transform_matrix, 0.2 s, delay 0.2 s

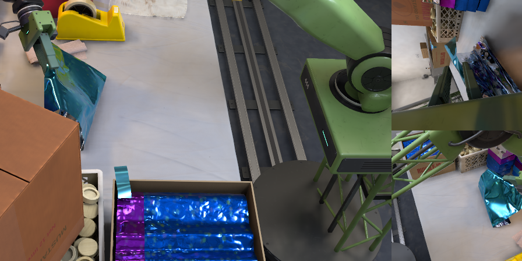R 869 -4 906, -36 83 -44, 43 -27 -86, 26. Base. Camera 731 987 1821, -16 -65 -74, -99 10 13
matrix: 0.832 0.426 -0.357 0.869 0.493 -0.272 0.826 -0.004 0.255 -0.863 -0.436 0.906; gripper: 0.026
base: 0.000 0.000 0.000

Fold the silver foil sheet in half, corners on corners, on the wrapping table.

matrix: 0.715 0.536 -0.450 0.860 0.655 -0.286 0.700 -0.007 0.246 -0.795 -0.555 0.906; gripper: 0.048
